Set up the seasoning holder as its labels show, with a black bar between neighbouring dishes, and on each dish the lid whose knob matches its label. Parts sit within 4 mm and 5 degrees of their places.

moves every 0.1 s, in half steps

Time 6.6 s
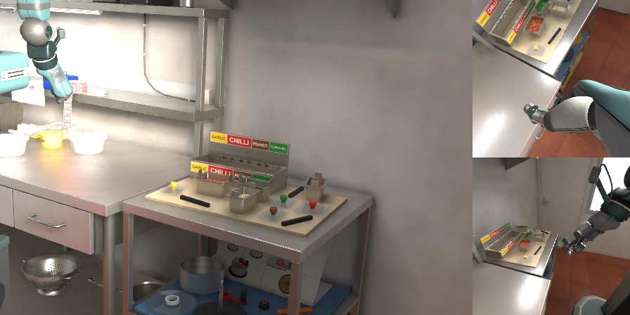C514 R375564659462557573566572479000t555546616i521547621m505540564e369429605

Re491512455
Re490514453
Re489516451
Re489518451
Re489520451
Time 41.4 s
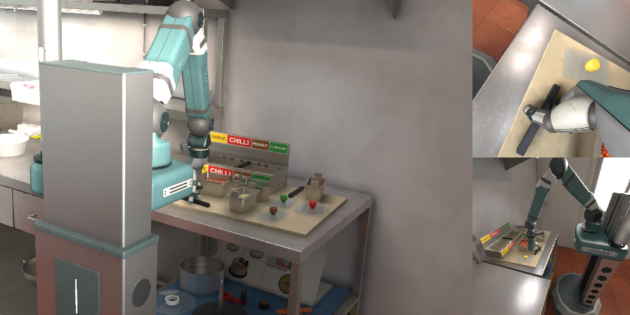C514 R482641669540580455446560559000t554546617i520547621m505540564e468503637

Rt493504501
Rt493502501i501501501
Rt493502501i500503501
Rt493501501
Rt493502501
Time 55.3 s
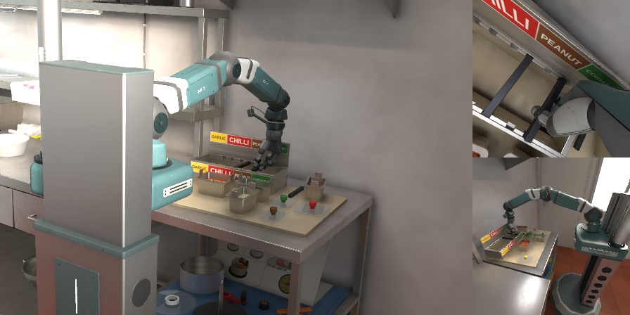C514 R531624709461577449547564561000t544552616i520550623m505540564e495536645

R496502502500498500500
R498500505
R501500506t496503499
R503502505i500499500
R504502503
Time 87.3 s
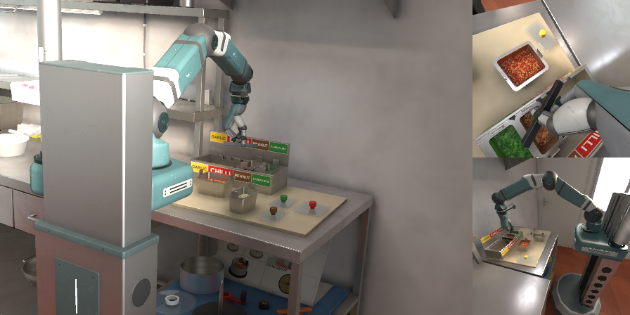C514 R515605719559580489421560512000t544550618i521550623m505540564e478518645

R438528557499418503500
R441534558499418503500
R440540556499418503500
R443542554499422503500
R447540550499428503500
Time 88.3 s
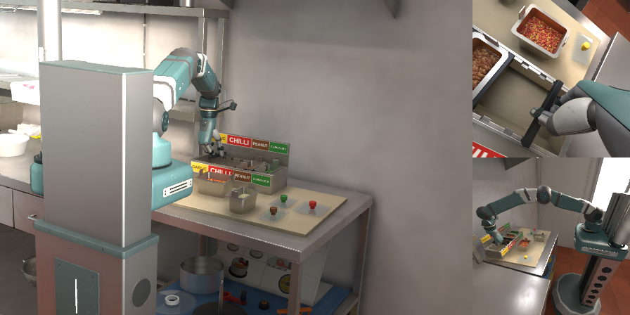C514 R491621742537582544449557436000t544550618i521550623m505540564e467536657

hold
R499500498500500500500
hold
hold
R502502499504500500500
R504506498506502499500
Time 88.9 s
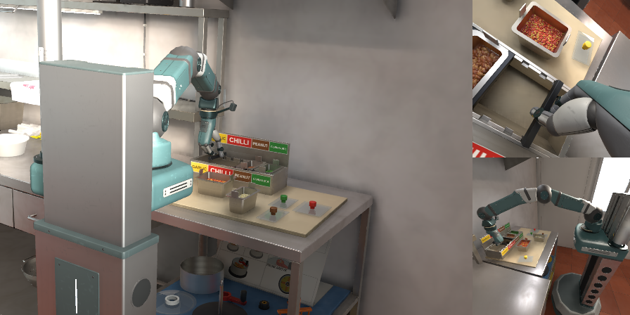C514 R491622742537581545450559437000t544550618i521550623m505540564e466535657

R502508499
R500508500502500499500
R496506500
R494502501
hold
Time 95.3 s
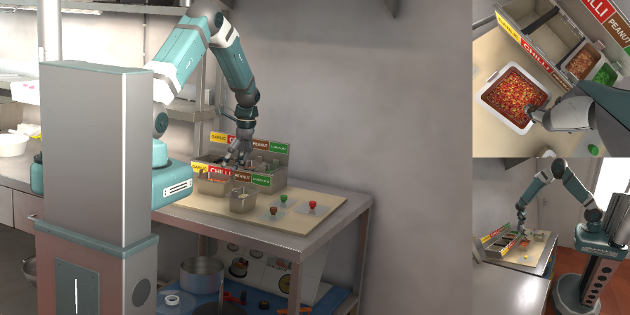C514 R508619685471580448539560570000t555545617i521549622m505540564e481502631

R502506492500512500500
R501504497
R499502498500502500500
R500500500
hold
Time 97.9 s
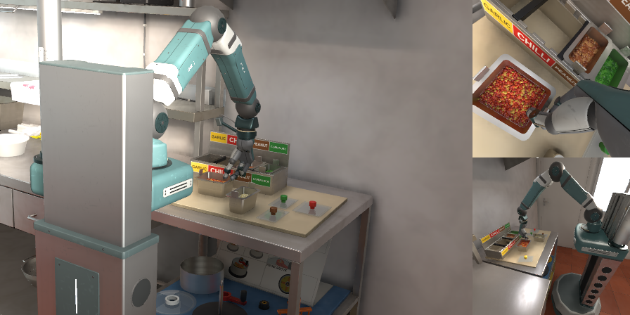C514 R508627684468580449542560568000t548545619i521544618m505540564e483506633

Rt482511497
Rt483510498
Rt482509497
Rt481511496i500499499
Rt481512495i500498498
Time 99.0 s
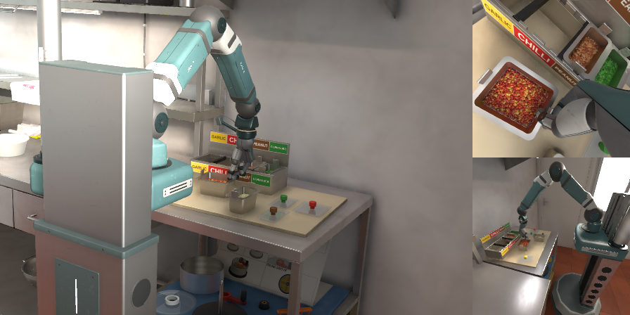C514 R508627684468580449542560568000t536554617i518545618m505540564e483506633

R500500500
R500496500
R499484498500506500500
R497472499500516500500
R495460498500528500500
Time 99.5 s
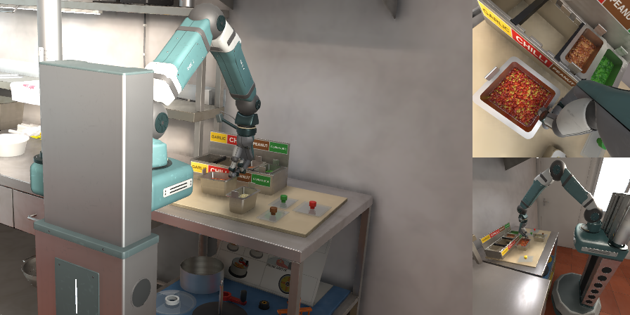C514 R507623684466580450545560566000t533558615i518547619m505540564e482504632

R491448496500540500500
R487438498500552500500
R482434501498560501500
R479444507498564501500
R477454513498562501500
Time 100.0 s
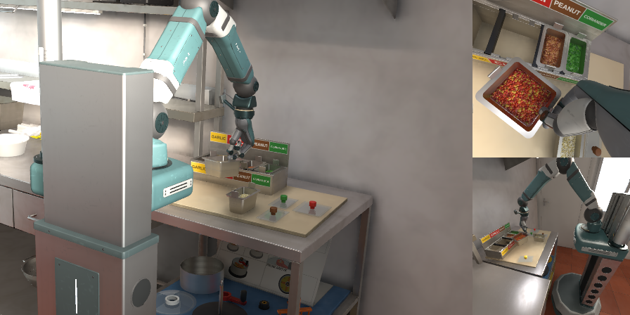C514 R503609685446579472571561536000t533559615i518547619m505540564e477495624

R476468518498562501500
R476480527497560499500
R477492538497560499500
R481498552497560499500
R486506570499558498500t479499500i501499501
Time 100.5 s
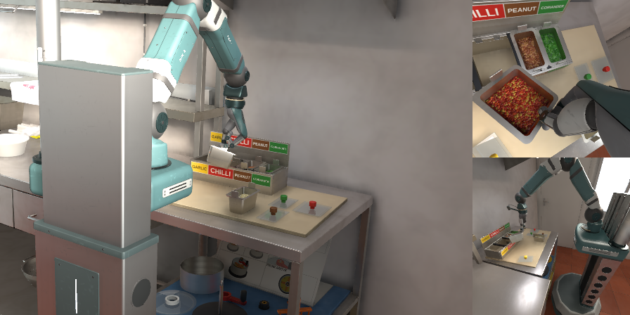C514 R496603691439579499579561496000t534559615i519543617m505540564e473494624

R489514584499558498500t477493502
R493526591497556499500t477491503i500505504
R495538594496552500500t477491504i500513508
R496548580494544501500i500514510
R497550557492534502500t480508497i500514511
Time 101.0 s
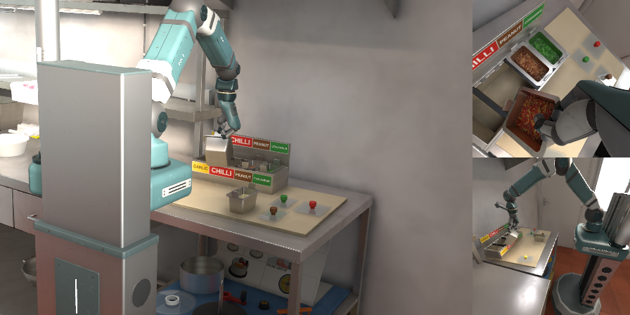C514 R492600713449580531567560456000t533543618i518522604m505540564e471500633

R500546534492522502500
R508544514494512501500
R508544502495506503500t479510497i497512509
Rt479509498i497512510
Rt480508498i499513511
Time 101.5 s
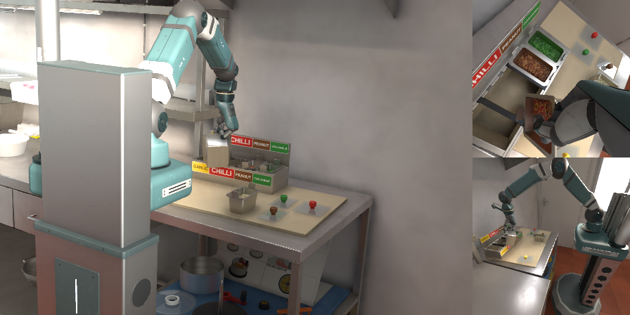C514 R492602718453580536562560449000t534542618i517520602m505540564e471503636

R502540499t481509497i501513512
Rt481509497i502513512
R501538497t481508497i503512511
R500536496495496503500
R499534494
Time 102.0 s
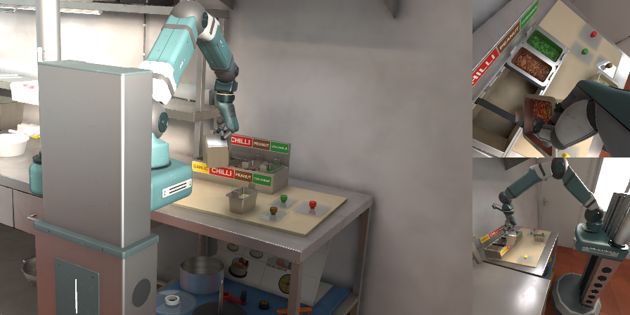C514 R492602718453580536561559448000t532539618i516518601m505540564e471504636

R498534492495496503500
R497532490
R496530489496496502500
R494530489496494502500
R495528491
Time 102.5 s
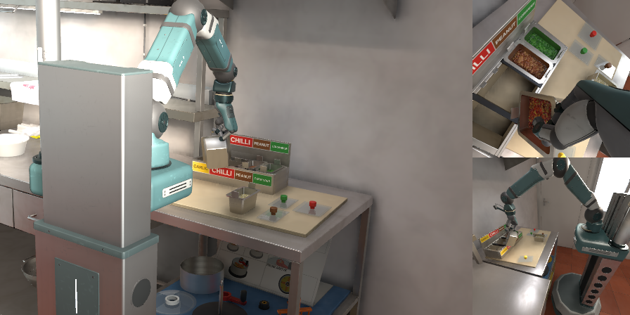C514 R491602715452580535563559450000t533539618i516518602m505540564e471502635

R496526493
R497524495496496502500
hold
R500522500
hold
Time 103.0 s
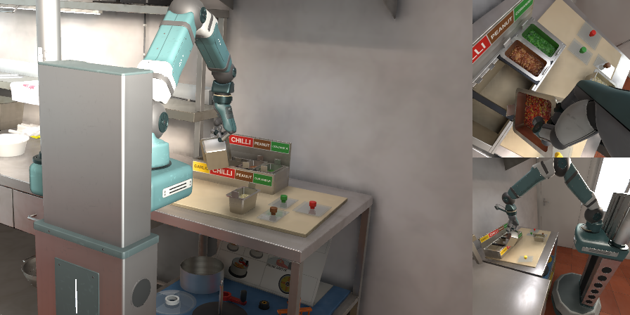C514 R490603713451580534563559450000t533540617i517519602m505540564e470500634

hold
hold
hold
hold
hold
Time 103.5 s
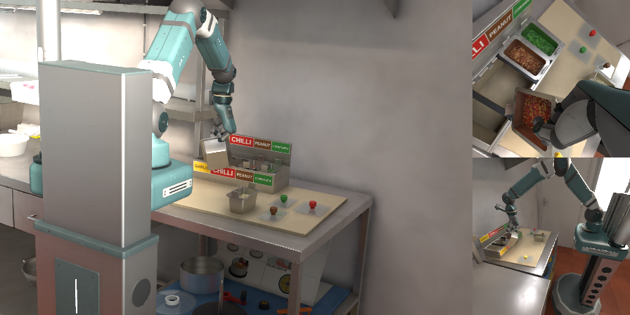C514 R490603713451580534563559450000t533540617i517519603m505540564e470500634

hold
hold
hold
R500520504
hold
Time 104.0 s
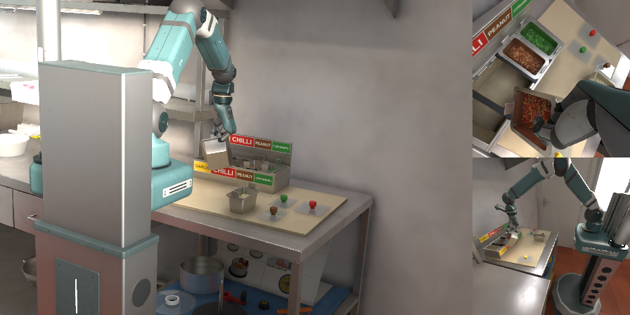C514 R490603713451580534563559450000t533540617i517520603m505540564e470500634

hold
hold
hold
hold
hold
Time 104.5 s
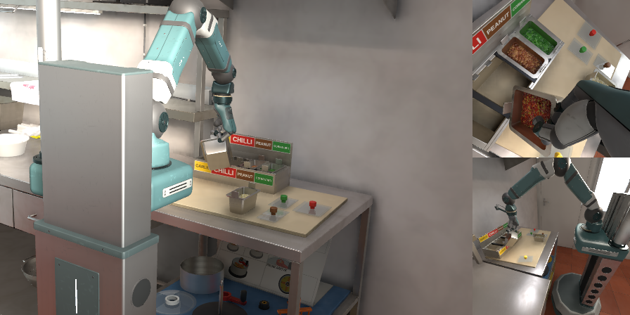C514 R490603713451580534563559450000t533540617i517520603m505540564e470500634

Ri502509506
Rt481507498i503508505
Ri503508505
Ri503509506
Ri503510508
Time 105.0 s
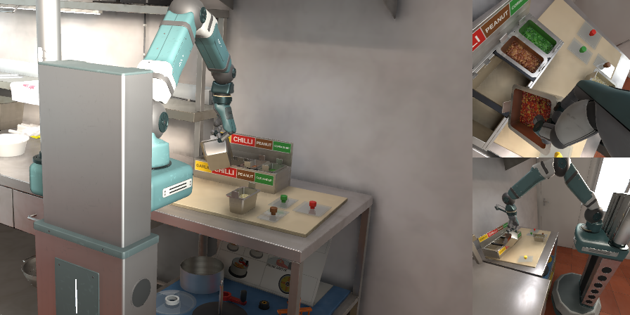C514 R490603713451580534563559450000t533542617i517521602m505540564e470500634

Ri503512511
hold
hold
R503518505496498502500
hold
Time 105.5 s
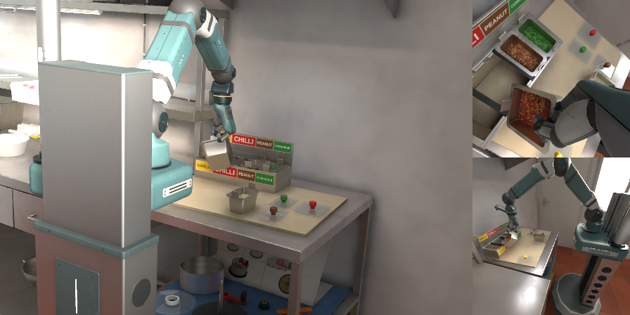C514 R490603713451580534563559450000t534543616i519521603m505540564e470500634

hold
hold
hold
hold
hold
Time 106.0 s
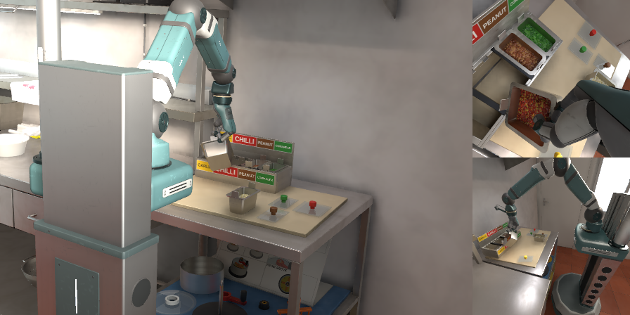C514 R490603713451580533563559450000t534543616i519522603m505540564e470501634

hold
hold
R502514504495498503500
R501514502490498503500
R503512501489498504500
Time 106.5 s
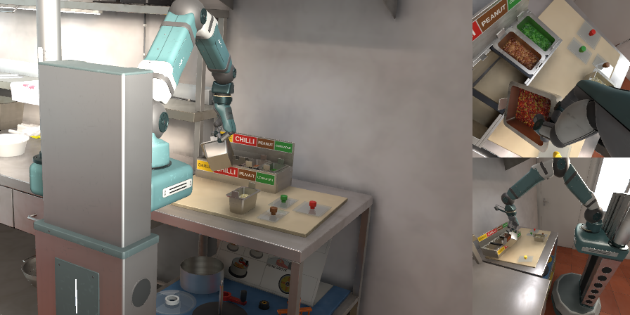C514 R490603713450581532563559449000t534543616i519522604m505540564e470501635

R503510501487498505500
R503510501487496505500i499512509
R502512499485496506500t480505498i499513510
R502510499483498507500i500514511
R502506499483498507500
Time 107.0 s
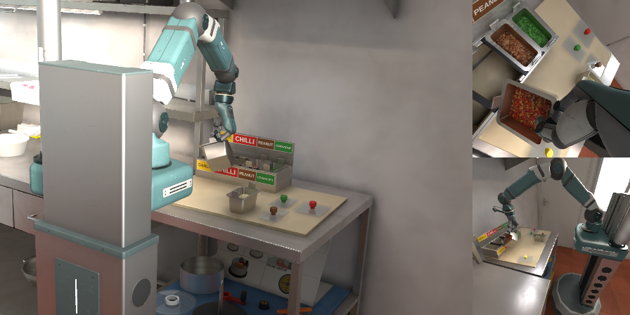C514 R489603711447582523561555444000t530543617i515524605m505540564e472505638

R499506498485496506500i506512511
R499502494485496506500t485504498i507511509
R498500492485496506500i506510508
Ri503510507
Ri502511507
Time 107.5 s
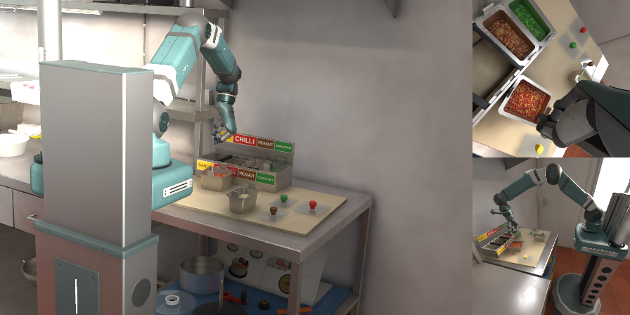C514 R489604710442581511560551438000t530547615i518529609m505540564e473510642

Rt486505500i503508503
R500500500t502503503i504511507
Rt502501504i501513508
Rt501498504
Rt501497503
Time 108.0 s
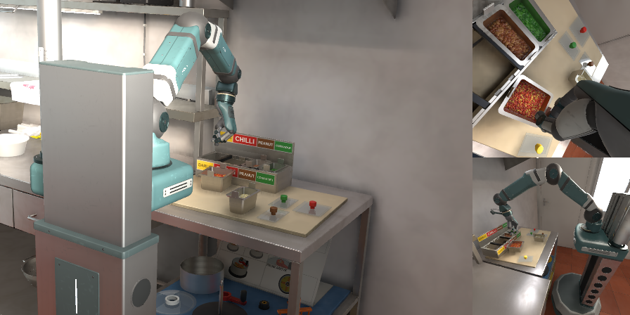C514 R489604710442581510560551438000t534550618i520540616m505540564e473511642

hold
Rt500497502
Rt500498502
Rt501498501
Rt503498500
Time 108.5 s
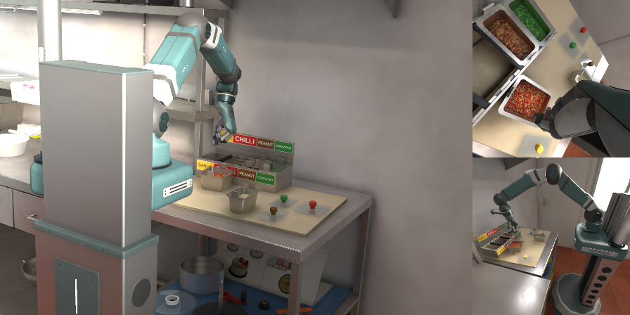C514 R489604710442581510560551438000t536546621i520543617m505540564e473511642

Rt504498500
Rt505499500
Rt505500499
Rt505500499
R500502496502500499500t505500499
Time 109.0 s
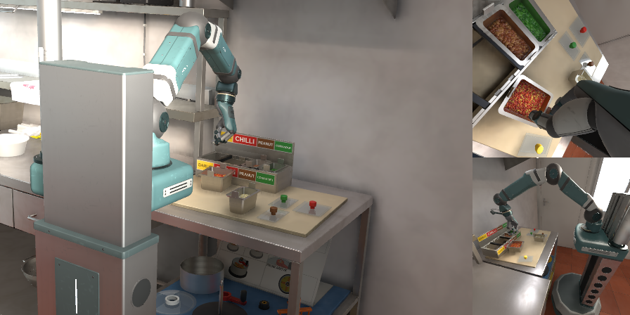C514 R489604710442581510560551438000t542545620i520543617m505540564e473511642

R497506490504498500500t505500499
R495514478511496499500t505500499
R492526465518494495500
R487538452524492494500
R484548442529492491500
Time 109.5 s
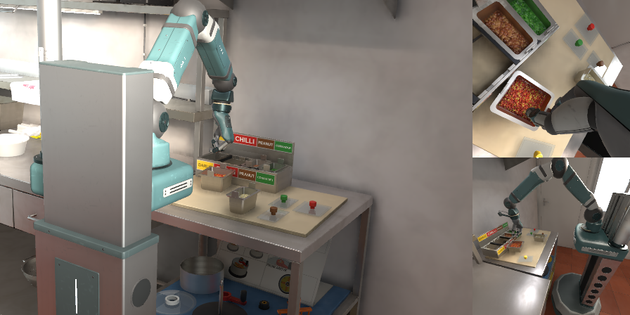C514 R487610703444581518564556448000t549545619i520543617m505540564e471502635

R486550446527492492500
R489542456521492493500
R493530472513496495500
R497518486508498498500
R498508496
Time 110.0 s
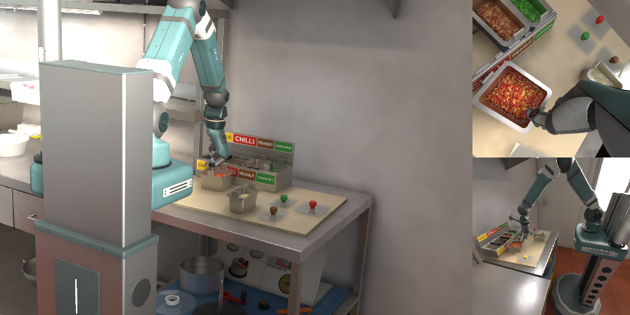C514 R485620693447580529570560462000t549545619i520543617m505540564e469496629

R499504498500500500500
hold
hold
R500508500
R500518500
R501526502
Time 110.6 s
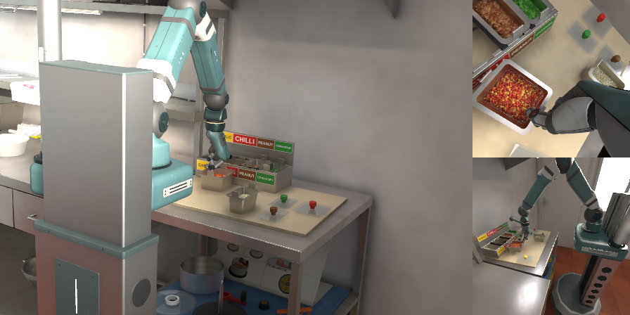C514 R485622693447580529570560461000t549545619i520543617m505540564e470497630

R502530499
R502524499
R500516500
R500508500
hold
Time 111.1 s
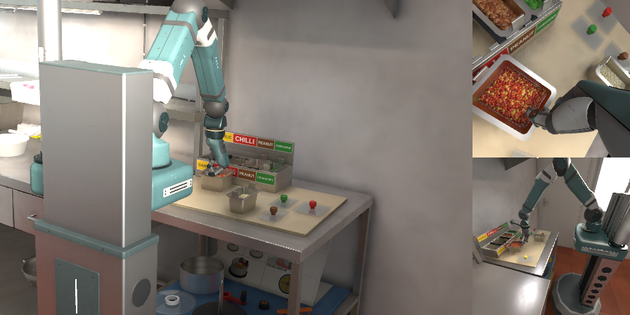C514 R485627693447580529570560461000t549545619i520543617m505540564e471500633

R500500500
hold
Rt487509498
Rt481511498
Rt482510498
Rt481509497
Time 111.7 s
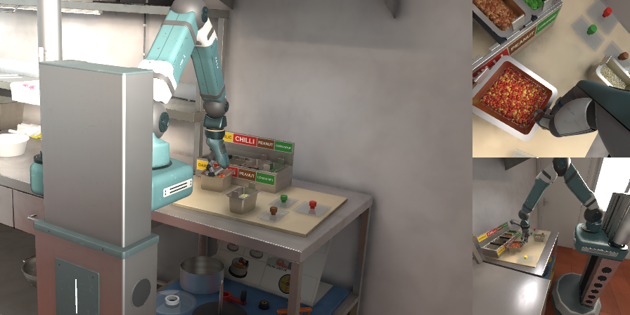C514 R485627694447580529570560461000t538551618i520544618m505540564e471500633

Rt480509497i501498500
Rt480508497
Ri500496500
Rt480508497i500496499
R500500500t481511496
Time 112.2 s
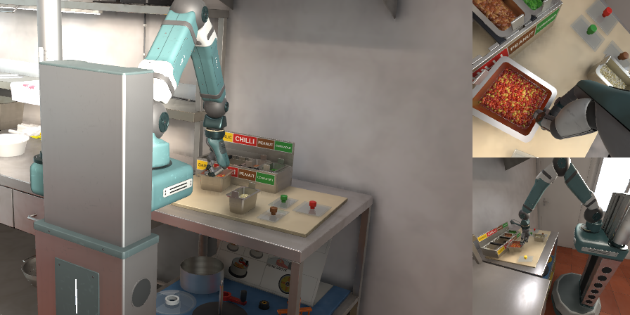C514 R485627693447580529570560462000t538550618i520543618m505540564e471500633

Rt481513495i500497498
hold
hold
R500498500
R500494500
R499486498
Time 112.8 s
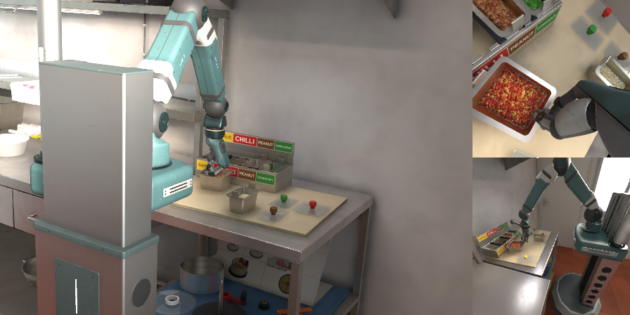C514 R485627693447580529570560462000t538550618i521543618m505540564e471499632

R498480496
R500478496
R498478496
R499482498
R499488498
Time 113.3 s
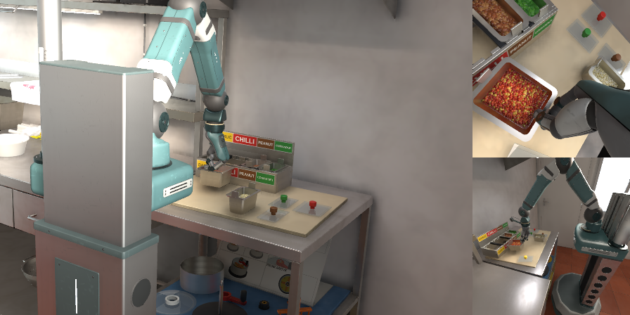C514 R484622693447580529570560461000t538551618i521543618m505540564e470497630

hold
hold
hold
R500492500502500499500
R500486500504502498500
R499476503504506498500
